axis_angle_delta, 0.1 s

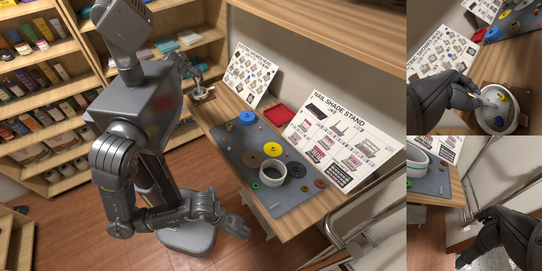R 380 -198 139, 0 0 -100, 100 0 0, 81, tips 13 -10 103, 18 89 104, 3 90 105, -11 90 102, -24 88 86. L -26 682 127, 0 0 -100, -99 -11 0, 7, tips 14 -30 105, 20 -49 105, 4 -50 105, -8 -34 49, -18 -33 45. Base. Camera 415 -419 925, -26 60 -75, 96 27 -11

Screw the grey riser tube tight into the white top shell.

right position: 0.0 0.0 0.0; thumb: 0.0 0.0 0.0
left position: 0.1 0.0 0.0; rotation: -0.55 -0.15 0.82 0.4; gripper: 1.0; thumb: 0.0 0.1 0.0; index: 0.0 -0.2 0.0; middle: 0.0 -0.3 0.0; ring: 0.0 0.0 0.0; little: 0.0 0.0 0.1
base: 0.0 0.0 0.0
